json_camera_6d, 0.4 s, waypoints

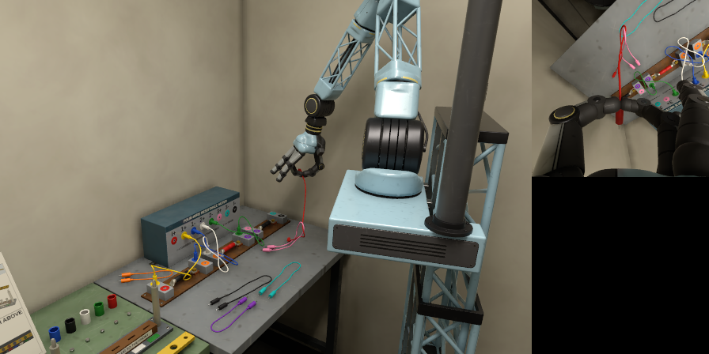R 139 -5 1606, -18 90 40, -95 -5 -31, 0, tips 0 -11 158, 30 101 174, 0 9 161, -30 107 171. Base. Camera 832, 1 -95 -32
{"arm": {"position": [0.139, -0.005, 1.606], "rotation": [0.257, 0.440, -0.860, -0.949, -0.053, -0.311], "gripper": 0.000, "thumb": [0.000, -0.011, 0.158], "index": [0.030, 0.101, 0.174], "middle": [0.000, 0.009, 0.161], "ring": [-0.030, 0.107, 0.171]}, "base": [0.000, 0.000, 0.000]}

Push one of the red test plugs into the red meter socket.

{"arm": {"position": [0.140, -0.077, 1.576], "rotation": [0.258, 0.437, -0.861, -0.949, -0.054, -0.312], "gripper": 0.000, "thumb": [0.000, 0.009, 0.143], "index": [0.030, 0.097, 0.175], "middle": [0.000, -0.022, 0.136], "ring": [-0.030, 0.110, 0.169]}, "base": [0.000, 0.000, 0.000]}
